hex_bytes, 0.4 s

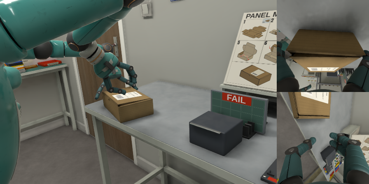R -61 226 792, 55 77 31, 67 -63 38, 36, tips 0 -27 145, 12 26 146, -12 26 146. L -133 345 1048, 17 90 -40, 91 2 42, 126, tips 0 102 125, 12 -102 129, -12 -102 129. Base. Camera 1192, -3 31 95, 100 9 0

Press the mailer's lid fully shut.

800800800800800800B7580080080080080080080080080080080080080080080000080075788F8008D08828008C387E800800800
